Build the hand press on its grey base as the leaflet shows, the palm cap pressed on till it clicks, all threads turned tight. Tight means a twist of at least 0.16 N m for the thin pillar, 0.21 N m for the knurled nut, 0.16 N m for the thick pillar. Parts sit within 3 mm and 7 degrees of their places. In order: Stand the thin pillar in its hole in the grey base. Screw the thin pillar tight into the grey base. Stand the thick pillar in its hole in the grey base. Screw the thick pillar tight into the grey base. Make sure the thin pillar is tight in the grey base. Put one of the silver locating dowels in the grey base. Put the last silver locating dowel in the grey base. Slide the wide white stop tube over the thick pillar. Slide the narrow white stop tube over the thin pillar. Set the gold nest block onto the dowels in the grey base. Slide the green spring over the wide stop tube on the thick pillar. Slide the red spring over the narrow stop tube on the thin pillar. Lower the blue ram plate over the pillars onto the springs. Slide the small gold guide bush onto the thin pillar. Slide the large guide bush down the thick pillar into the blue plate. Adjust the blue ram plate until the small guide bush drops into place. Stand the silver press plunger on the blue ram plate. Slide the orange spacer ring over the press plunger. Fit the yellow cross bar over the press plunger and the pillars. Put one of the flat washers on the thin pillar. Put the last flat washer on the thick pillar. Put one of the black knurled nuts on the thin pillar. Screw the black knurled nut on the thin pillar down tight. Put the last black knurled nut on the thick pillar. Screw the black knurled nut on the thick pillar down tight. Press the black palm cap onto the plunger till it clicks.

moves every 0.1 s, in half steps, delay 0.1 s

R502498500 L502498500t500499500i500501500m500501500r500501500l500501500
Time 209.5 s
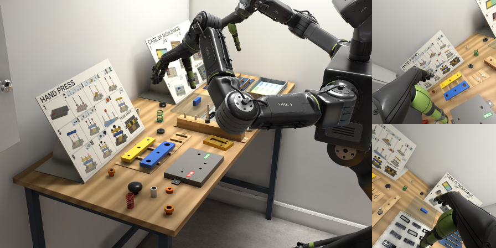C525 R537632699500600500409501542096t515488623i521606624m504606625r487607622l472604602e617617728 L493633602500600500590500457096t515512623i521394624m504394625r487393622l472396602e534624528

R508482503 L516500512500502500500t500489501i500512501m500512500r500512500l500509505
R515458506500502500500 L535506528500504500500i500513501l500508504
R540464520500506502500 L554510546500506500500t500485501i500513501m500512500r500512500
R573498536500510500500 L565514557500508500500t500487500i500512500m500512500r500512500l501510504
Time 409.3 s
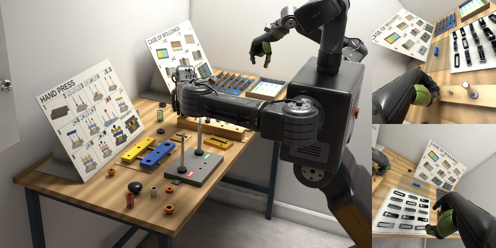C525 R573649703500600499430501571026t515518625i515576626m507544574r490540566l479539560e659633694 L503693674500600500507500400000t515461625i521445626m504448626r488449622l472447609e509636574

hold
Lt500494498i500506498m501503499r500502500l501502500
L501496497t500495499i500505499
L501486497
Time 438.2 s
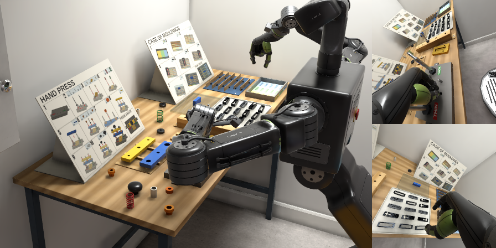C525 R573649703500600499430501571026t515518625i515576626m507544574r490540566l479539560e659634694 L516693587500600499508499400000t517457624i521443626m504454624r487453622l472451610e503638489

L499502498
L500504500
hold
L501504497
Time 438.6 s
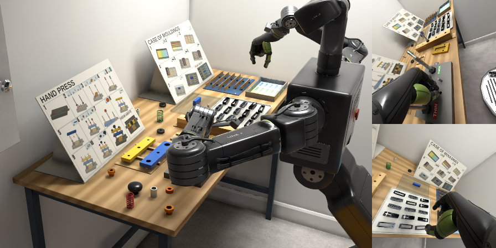C525 R573649703500600499430501571026t515518625i515576626m507544574r490540566l479539560e659634694 L516694588500600499508499400000t517457624i521443626m504454624r487453622l472451610e503639489

L499498498
hold
L499498498
hold
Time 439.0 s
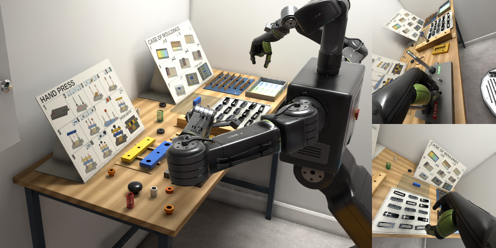C525 R573649703500600499430501571026t515518625i515576626m507544574r490540566l479539560e659634694 L516694587500600499508499400000t517457624i521443626m504454624r487453622l472451610e503639489

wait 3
L500494500t499497499
L502492499i500504499
L506496499t499496499
L510500498
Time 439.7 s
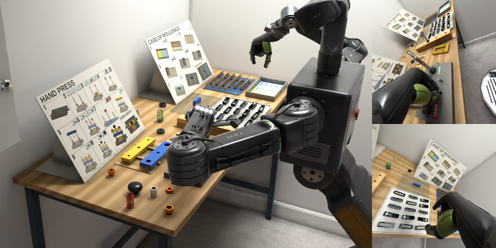C525 R573649703500600499430501571026t515518625i515576626m507544574r490540566l479539560e659634694 L516693587500600499508499400000t517456624i521443626m504454624r487453622l472451610e503639489

hold
L502502499
hold
L499504498
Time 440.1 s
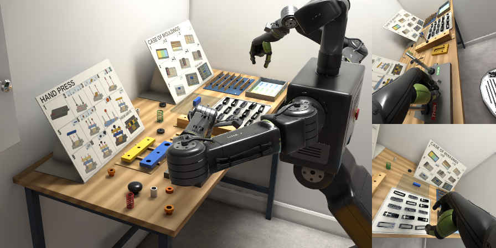C525 R573649703500600499430501571026t515518625i515576626m507544574r490540566l479539560e659634694 L517693588500600499508499400000t517456624i521443626m504454625r487453622l472451610e503639489

hold
L501504497
L499498498
hold
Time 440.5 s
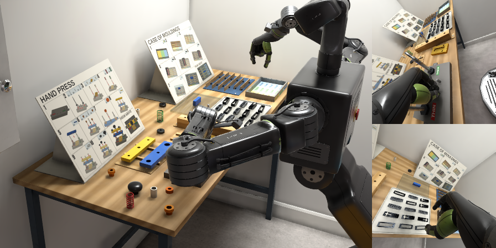C525 R573649703500600499430501571026t515518625i515576626m507544574r490540566l479539560e659634694 L517694587500600499508499400000t517456624i521444626m504454624r487453622l472451610e503639489

hold
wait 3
L502498499
L502494499
L499494498
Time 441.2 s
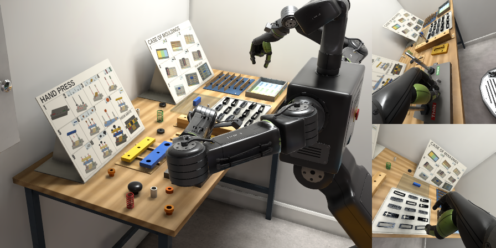C525 R573649703500600499430501571026t515518625i515576626m507544574r490540566l479539560e659634694 L517694588500600499508499400000t517456624i521444626m504454625r487453622l472451610e503639489

L497496495
L497498493
L497500495
L499502498
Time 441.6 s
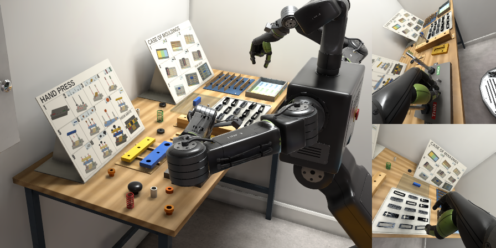C525 R573649703500600499430501571026t515518625i515576626m507544574r490540566l479539560e659634694 L517693587500600499508499400000t517456624i521444626m504454625r487453622l472451610e503639488

L499504498
hold
L499502498
L502504499
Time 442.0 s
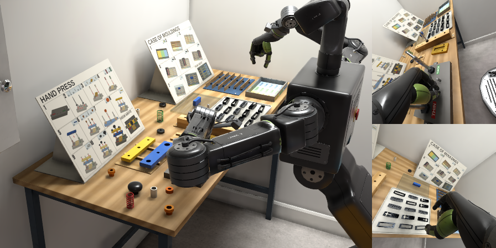C525 R573649703500600499430501571026t515518625i515576626m507544574r490540566l479539560e659634694 L517694587500600499508499400000t517456624i521444626m504454625r487453622l472451610e503639488

L499498498
L499498498
L499498498
hold
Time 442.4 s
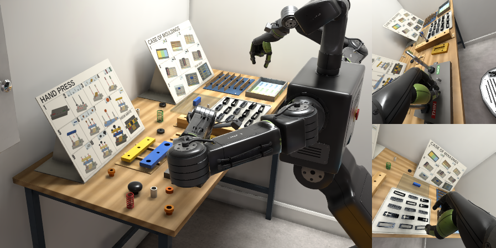C525 R573649703500600499430501571026t515518625i515576626m507544574r490540566l479539560e659634694 L516694587500600499508499400000t517456624i521444626m504454625r487453622l472451610e503639488

hold
hold
hold
L500496500
L500494500
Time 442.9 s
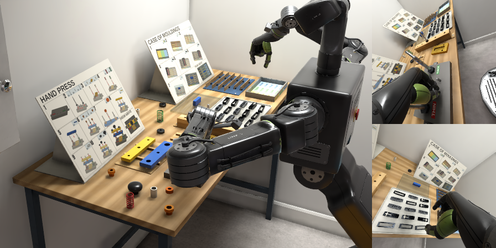C525 R573649703500600499430501571026t515518625i515576626m507544574r490540566l479539560e659634694 L517694587500600499508499400000t517456624i521444626m504454625r487453622l472451610e503639488

L501494502
L499496507
hold
L499502503
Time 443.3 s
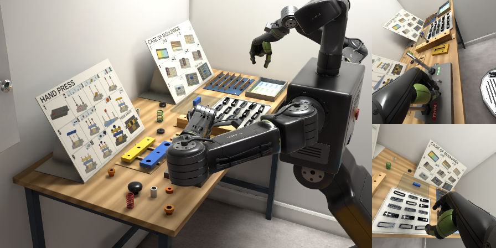C525 R573649703500600499430501571026t515518625i515576626m507544574r490540566l479539560e659634694 L517693588500600499508499400000t517456624i521444626m504454625r487453622l472451610e503639490

L500504500
L499504498
L499502498
L499502498
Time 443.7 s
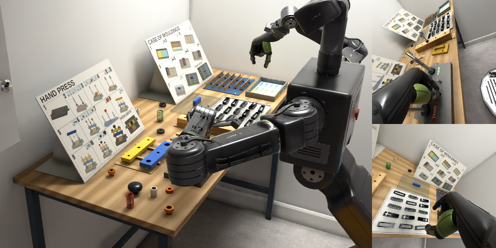C525 R573649703500600499430501571026t515518625i515576626m507544574r490540566l479539560e659634694 L516694588500600499508499400000t517456624i521444626m504454625r487453622l472451610e503639490

L501504497
L499498498
hold
L499498498
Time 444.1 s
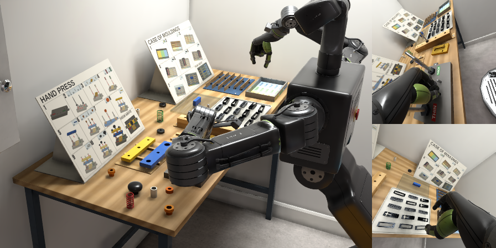C525 R573649703500600499430501571026t515518625i515576626m507544574r490540566l479539560e659634694 L516694588500600499508499400000t517455624i521444626m504454625r487453622l472451610e503639490

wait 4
L499500498
hold
L499502498
Lm500501500
L501502497t499496498
hold
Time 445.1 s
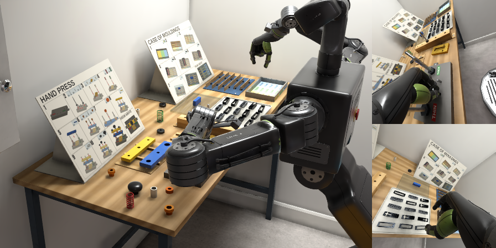C525 R573649703500600499430501571026t515518625i515576626m507544574r490540566l479539560e659634694 L516694588500600499508499400000t517455624i521444625m504454625r487453622l472451610e503640490

L499500498
L498498501
hold
L499496498
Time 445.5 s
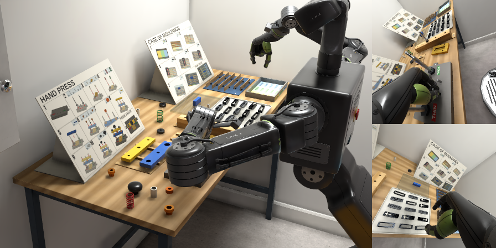C525 R573649703500600499430501571026t515518625i515576626m507544574r490540566l479539560e659634694 L516694588500600499508499400000t517455624i521444625m504454625r487453622l472451610e503640490

L501494497
L504496498
hold
hold
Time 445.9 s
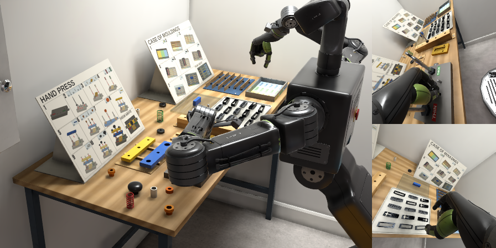C525 R573649703500600499430501571026t515518625i515576626m507544574r490540566l479539560e659634694 L517694588500600499508499400000t517455624i521444625m504454625r487453622l472451610e503640490

L499502498t499498500
hold
L499502498t499498499
L499502498
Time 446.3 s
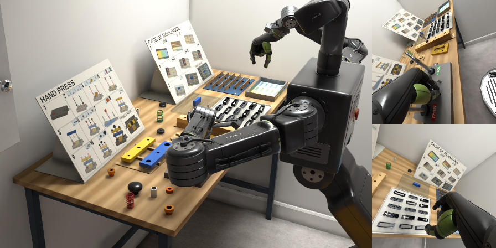C525 R573649703500600499430501571026t515518625i515576626m507544574r490540566l479539560e659634694 L517694588500600499508499400000t517455624i521444625m504454625r487453622l472451610e503640490

hold
L501502497
Lt499497499
L499504498
Lt499496499m500501500
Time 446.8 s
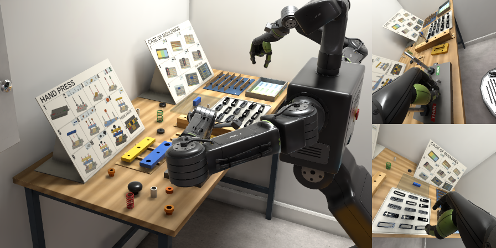C525 R573649703500600499430501571026t515518625i515576626m507544574r490540566l479539560e659634694 L517695588500600499508499400000t517455624i521445625m504454625r487453622l472451610e503640490

L499502498
hold
hold
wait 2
L499498498
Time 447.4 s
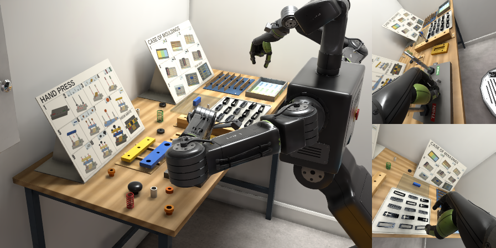C525 R573649703500600499430501571026t515518625i515576626m507544574r490540566l479539560e659634694 L517695588500600499508499400000t517454624i521445625m504455625r487453622l472451610e503640490

L500496500
hold
L500496500
L501496497
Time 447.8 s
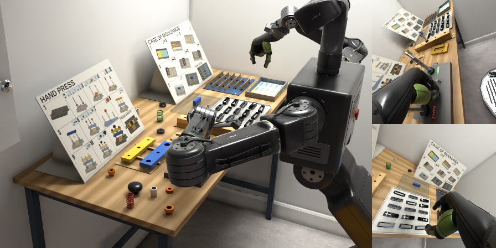C525 R573649703500600499430501571026t515518625i515576626m507544574r490540566l479539560e659634694 L517695588500600499508499400000t517454624i521445625m504454625r487453622l472451610e503640490

hold
L501500497
L499502498
hold
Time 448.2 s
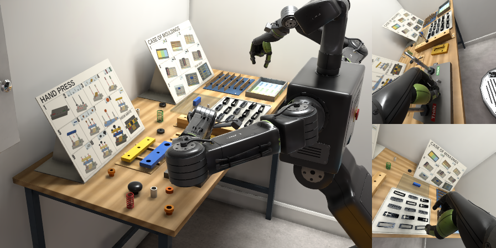C525 R573649703500600499430501571026t515518625i515576626m507544574r490540566l479539560e659634694 L517695588500600499508499400000t517454624i521445625m504454625r487453622l472451610e503640490

L499502498
hold
L501502497
hold
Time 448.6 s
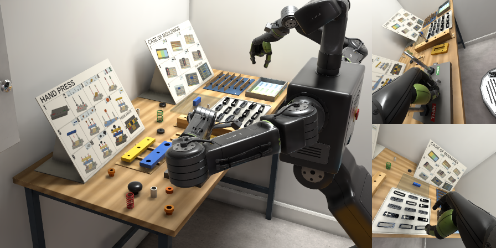C525 R573649703500600499430501571026t515518625i515576626m507544574r490540566l479539560e659634694 L517695588500600499508499400000t517454624i521445625m504455625r487453622l472451610e503640490

hold
L498498496
hold
hold
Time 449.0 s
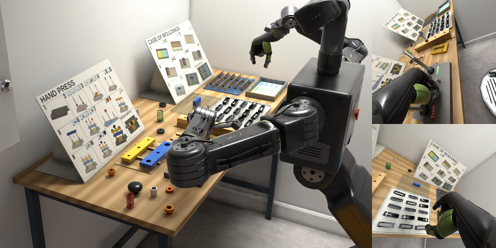C525 R573649703500600499430501571026t515518625i515576626m507544574r490540566l479539560e659634694 L517695588500600499508499400000t517454624i521445625m504455625r487453622l472451610e503640489

L500502500
hold
L499502498
Li500502499
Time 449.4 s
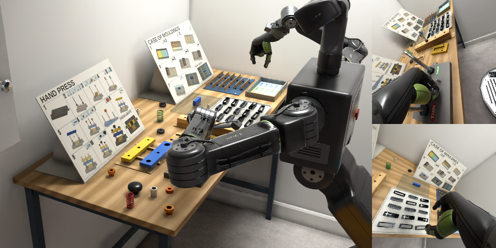C525 R573649703500600499430501571026t515518625i515576626m507544574r490540566l479539560e659634694 L517695588500600499508499400000t517454624i521445625m504455625r487453622l472451610e503640490

L498500496
L497498499
L498498501
hold
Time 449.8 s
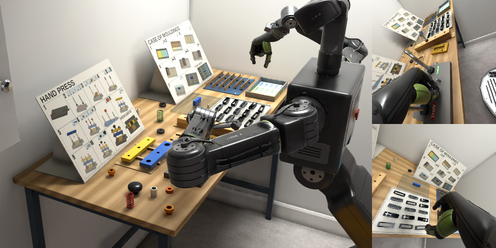C525 R573649703500600499430501571026t515518625i515576626m507544574r490540566l479539560e659634694 L516695588500600499508499400000t517454624i521446625m504455625r487453622l472451610e503640490

L500502500
hold
L499502498
hold
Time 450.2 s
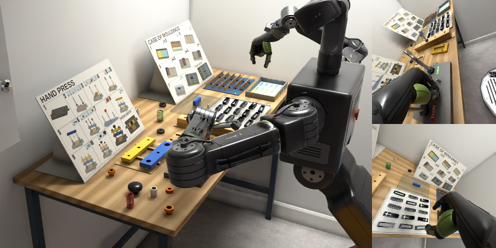C525 R573649703500600499430501571026t515518625i515576626m507544574r490540566l479539560e659634694 L516695588500600499508499400000t517454624i521446625m504455625r487453622l472451610e503640490

L499498498
hold
L500498500
L500500500
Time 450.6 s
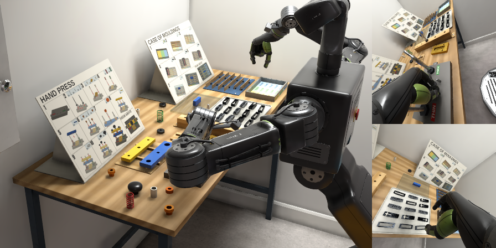C525 R573649703500600499430501571026t515518625i515576626m507544574r490540566l479539560e659634694 L516695588500600499508499400000t517454624i521446625m504455625r487453622l472451610e503640490

hold
L499502498
hold
L500502500
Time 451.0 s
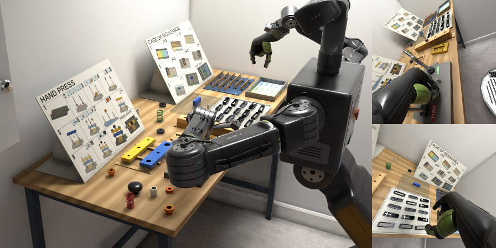C525 R573649703500600499430501571026t515518625i515576626m507544574r490540566l479539560e659634694 L516696588500600499508499400000t517454623i521446625m504455625r487453622l472451610e503641490

L500500500
L502496499
hold
L499500498
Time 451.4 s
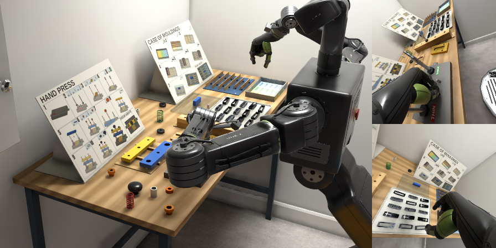C525 R573649703500600499430501571026t515518625i515576626m507544574r490540566l479539560e659634694 L517695588500600499508499400000t517454623i521446625m504455625r487453622l472451610e503640490

L499502498
L499502498
hold
L499504498
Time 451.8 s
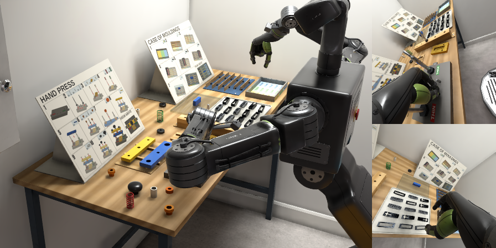C525 R573649703500600499430501571026t515518625i515576626m507544574r490540566l479539560e659634694 L516696588500600499508499400000t517454623i521446625m504455625r487453622l472451610e503641490

hold
hold
L500502500
hold
